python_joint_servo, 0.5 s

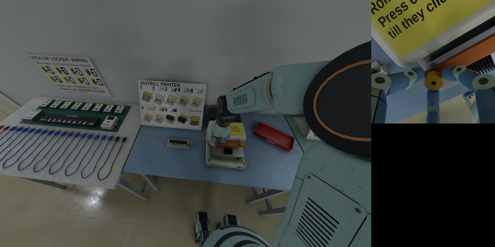R joints -12 15 115 -2 40 167, 403 89 129, 0 1 -100, -89 -46 0, 28, tips 0 -22 146, 19 11 147, -19 11 147. Torso joints 250. Base. Camera 50 217 692, 63 6 -78, 9 -100 0
arm.servo_j([-0.209, 0.270, 2.008, -0.042, 0.706, 2.908])
arm.gripper.move(0.028)
arm.move_thumb(0.000, -0.022, 0.146)
arm.move_index(0.019, 0.011, 0.147)
arm.move_middle(-0.019, 0.011, 0.147)
torso.move(0.250)
base.move(0.000, 0.000, 0.000)

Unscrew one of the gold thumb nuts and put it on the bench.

arm.servo_j([-0.209, 0.271, 2.007, -0.042, 0.708, 2.659])
arm.gripper.move(0.007)
arm.move_thumb(0.000, -0.018, 0.146)
arm.move_index(0.015, 0.008, 0.147)
arm.move_middle(-0.013, 0.008, 0.146)
